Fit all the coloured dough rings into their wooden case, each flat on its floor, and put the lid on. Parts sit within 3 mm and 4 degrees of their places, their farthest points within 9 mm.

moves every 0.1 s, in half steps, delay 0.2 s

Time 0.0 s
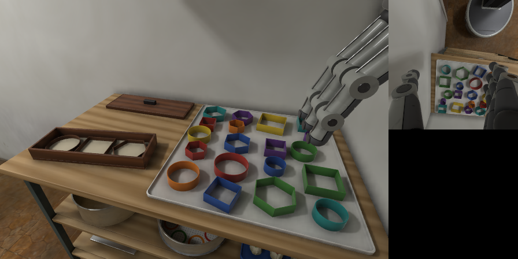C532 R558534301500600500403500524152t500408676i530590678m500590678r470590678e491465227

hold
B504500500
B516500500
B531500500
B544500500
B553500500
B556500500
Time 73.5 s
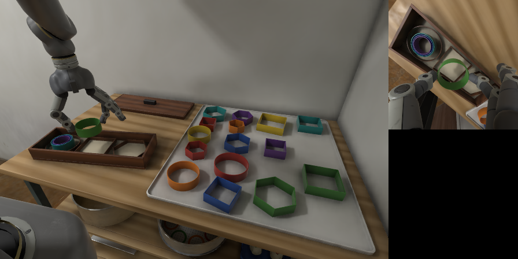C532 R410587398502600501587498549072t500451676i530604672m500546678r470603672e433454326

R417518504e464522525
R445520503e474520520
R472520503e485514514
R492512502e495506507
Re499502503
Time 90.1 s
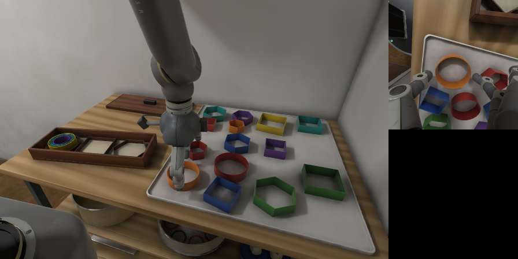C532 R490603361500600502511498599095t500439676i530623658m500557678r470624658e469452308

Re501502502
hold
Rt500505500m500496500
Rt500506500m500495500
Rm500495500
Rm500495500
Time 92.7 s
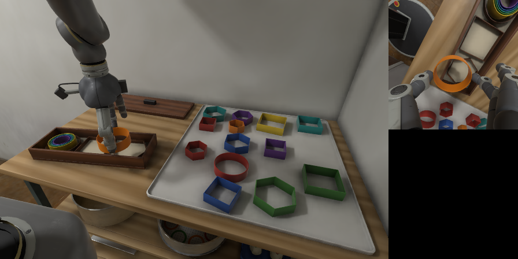C532 R437586381500600503474497596088t500441676i530603672m500553678r470604672e449447309

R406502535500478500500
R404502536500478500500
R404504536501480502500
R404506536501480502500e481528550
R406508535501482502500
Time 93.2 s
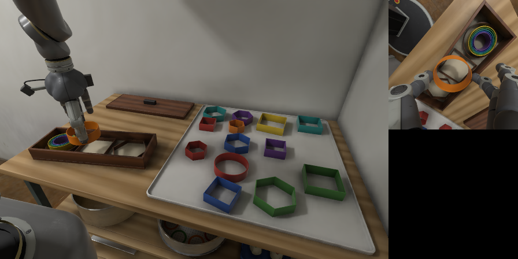C532 R407587392499600502453498588088t500441676i530603672m500553678r470602672e442453324

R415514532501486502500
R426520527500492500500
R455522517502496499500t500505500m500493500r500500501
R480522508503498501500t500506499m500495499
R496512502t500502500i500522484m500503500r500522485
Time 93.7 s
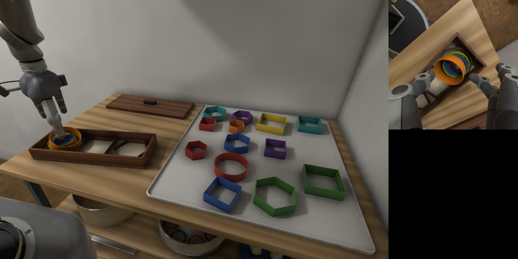C532 R387590399499600501444498583079t500445676i530603672m500547678r470603672e436460335

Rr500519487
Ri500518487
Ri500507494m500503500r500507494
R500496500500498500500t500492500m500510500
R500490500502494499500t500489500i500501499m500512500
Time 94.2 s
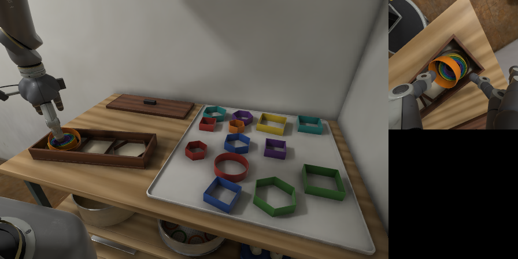C532 R386593400499600502443497582078t500448676i530623658m500549678r470621660e434462337

R502488499505486497500
R504488498509476495500
R504488495510470497500
R504488495511468499500
R507488496513466498500
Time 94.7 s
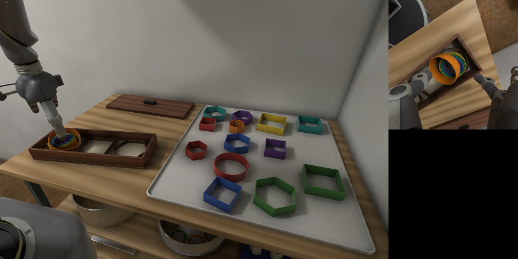C532 R386590400500600507432495574100t500438676i530625657m500561678r470624657e434460335

R509490495513466498500
R509492495513466498500
R511492495513466500500
R511492495513466503500
R513492495513466503500
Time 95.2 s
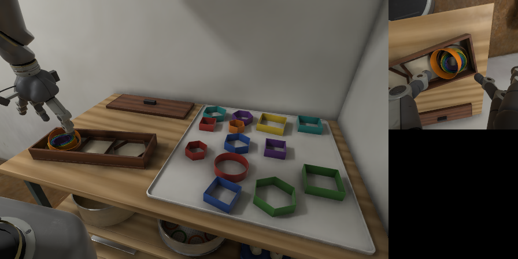C532 R388587399496598520411488543101t500437676i530625657m500561678r470624657e438455327

R513492495513466503500
R512494494511466503500
R513494495512468505500
R514494497510466506500
R513494495510466506500
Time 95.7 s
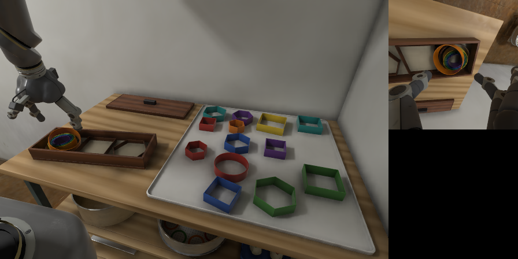C532 R391585397487595527403482514101t500437676i530625657m500561678r470624657e443452322

R513496495511466508500
R513498495509466509500
R514498497509466509500
R514500497507468510500
R512502496506470508500
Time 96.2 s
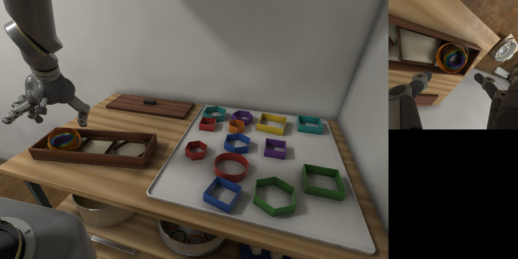C532 R394584396471591530405476480101t500437676i530625657m500561678r470624657e458453319

R508508498505478506500
R504512500503488505500
R502510499502494504500
hold
hold
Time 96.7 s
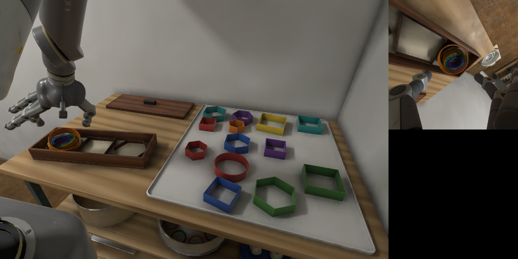C532 R397586396460587527413472459101t500437676i530625657m500561678r470624657e476462322

hold
R500498500499496498500
R500494500501492497500
R498492501507486496500
R497490499511478495500
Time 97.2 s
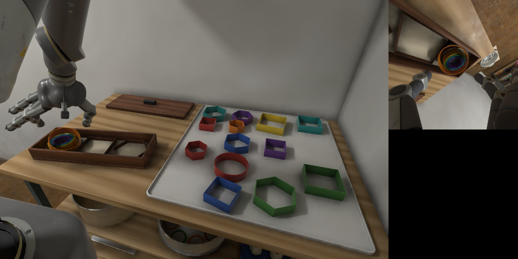C532 R397585396459587526414473457101t500437676i530625657m500561678r470624657e478463322

R495492498510474493500
R493496499512472492500
R490502498512472494500
R492506497512476496500
R497508499508482498500
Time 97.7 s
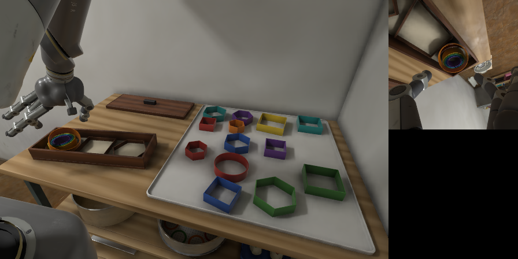C532 R395584395459587526427485434101t500437676i530625657m500561678r470624657e481465322

R500506500504490500500
R500504500502496499500
hold
hold
hold
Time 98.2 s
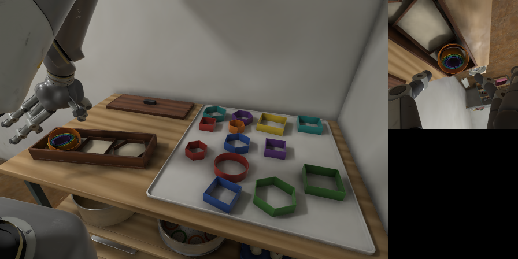C532 R394585395457587525433488427101t500437676i530625657m500561678r470624657e483467324

R500496500500502500500
R500492500498504501500
R501496502496508500500
R504502503495510498500
R501506502496508497500
R500506500497506499500
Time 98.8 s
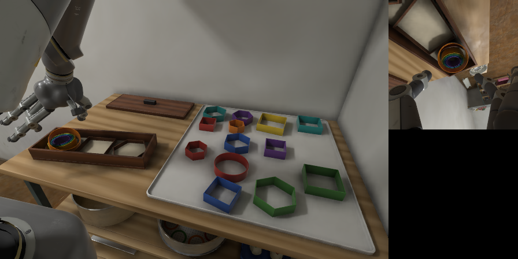C532 R395584395458587526430487429101t500437676i530625657m500561678r470624657e482466323

R500504500
R500502500
hold
hold
R502494499502498499500
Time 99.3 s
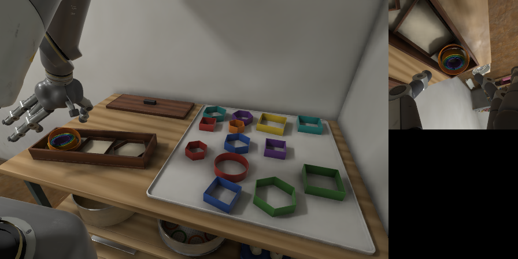C532 R395586396460588525427486433101t500437676i530625657m500561678r470624657e479465324

R501488497504496498500
R499496498504494500500
R497508499
R499510498500498500500
hold
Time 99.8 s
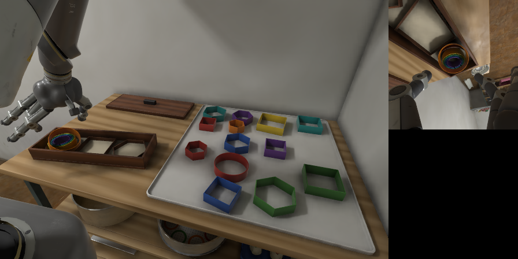C532 R395585395460588526429488430101t500437676i530625657m500561678r470624657e480464323

hold
hold
R501494502
R500488500500502500500
R500496500
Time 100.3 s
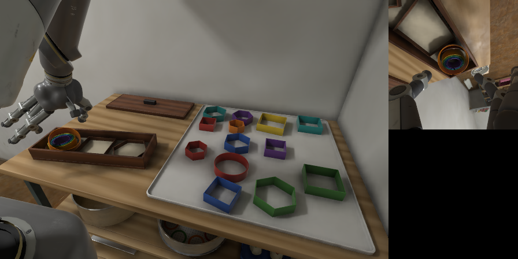C532 R395586395460588526430488430101t500437676i530625657m500561678r470624657e479465323

R500508500498502501500
hold
R501502502
hold
R500500500
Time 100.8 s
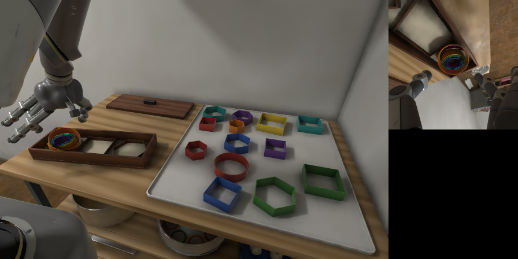C532 R395586395460588526429487431101t500437676i530625657m500561678r470624657e479465323

hold
R500494500502498499500
R499488498504496498500
R499496498504494498500
R497508499502494499500
R498510501
